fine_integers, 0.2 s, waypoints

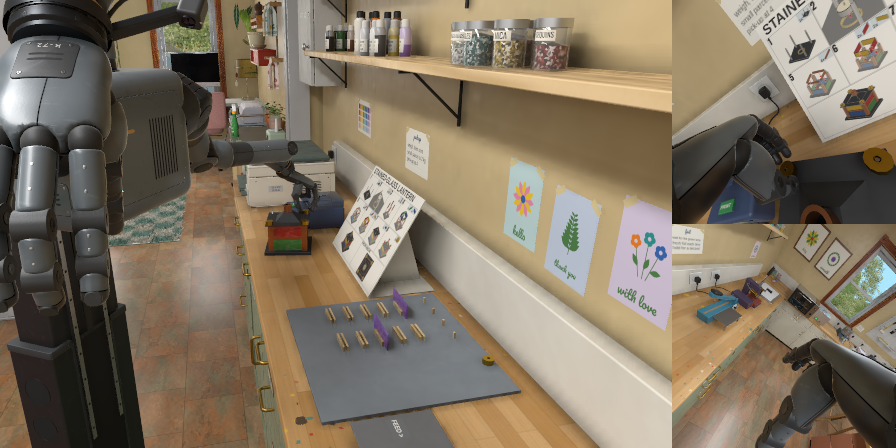R 479 -500 530, -1 0 -100, 50 -87 -1, 96, tips 17 -13 122, 29 106 123, 6 107 125, -18 107 121. L 72 846 123, 1 0 -100, -68 -73 -1, 26, tips 17 -26 123, 25 -68 125, 6 -68 125, -13 -40 66. Base. Camera 740 -762 660, -31 89 -32, 94 33 0
47882,-49991,52989,-30313,-8139,139,9600,1687,-1272,12193,2906,10596,12350,560,10699,12461,-1797,10679,12108,7188,84590,12252,-29190,11485,-144,2574,1679,-2572,12340,2543,-6802,12467,560,-6789,12479,-1310,-4004,6623,0,0,0

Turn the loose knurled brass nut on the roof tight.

47894,-49965,53010,-30312,-8140,142,9600,1682,-1266,12195,2905,10593,12350,560,10697,12462,-1797,10676,12109,7089,84554,12239,-29806,9959,-43,2608,1667,-2569,12334,2587,-6805,12467,560,-6781,12482,-1335,-4068,6559,3,0,-5
